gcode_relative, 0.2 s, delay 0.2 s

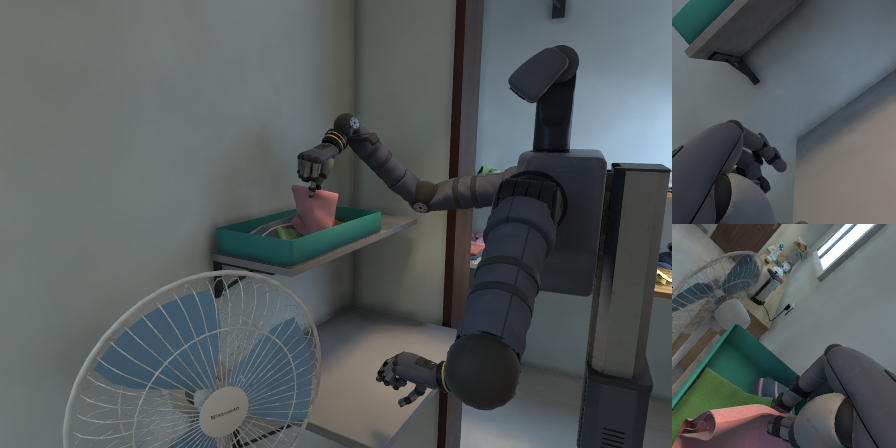R 590 50 1245, 15 24 -96, 11 96 26, 0, tips 14 39 125, 19 53 126, 6 45 63, -10 43 56, -22 42 51. L 312 207 857, 58 -7 -81, -80 9 -59, 33, tips 14 -14 125, 15 -80 125, 7 -44 74, -10 -40 66, -22 -39 59. Base. Camera -8 1109 1419, 44 -87 -21, -89 -45 0

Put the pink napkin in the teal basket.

T1 G91 G1 X1.4 Y10.8 Z-7.5 A-2.0 B0.0 C0.0 S0.0
T2 G91 G1 X0.0 Y0.0 Z0.0 A0.0 B0.0 C0.0 S33.1
